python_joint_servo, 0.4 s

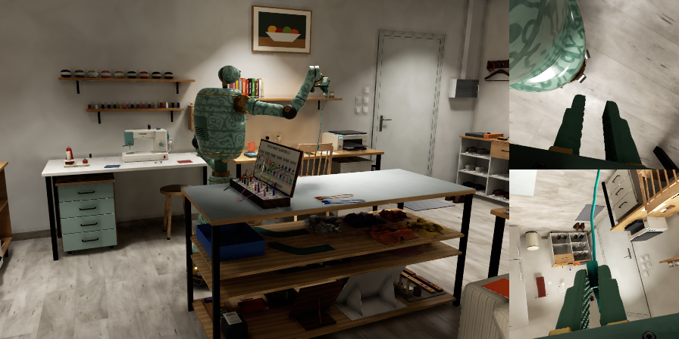R joints 66 65 -1 86 118 -115 26, 498 -511 1393, 81 27 -53, -31 95 0, 10. L joints -13 11 -16 60 27 -61 27, 105 259 554, -19 0 -98, -1 100 0, 20. Torso joints 417. Base. Camera -1496 -2389 1404, 59 78 -20, 80 -60 1
right.servo_j([1.152, 1.128, -0.011, 1.503, 2.060, -2.006, 0.454])
right.gripper.move(0.010)
left.servo_j([-0.230, 0.184, -0.274, 1.047, 0.472, -1.057, 0.469])
left.gripper.move(0.020)
torso.move(0.417)
base.move(0.000, 0.000, 0.000)

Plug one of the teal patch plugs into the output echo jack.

right.servo_j([1.150, 1.132, -0.009, 1.509, 2.063, -2.005, 0.458])
right.gripper.move(0.000)
left.servo_j([-0.232, 0.185, -0.274, 1.048, 0.473, -1.055, 0.468])
base.move(-0.003, 0.001, 0.002)
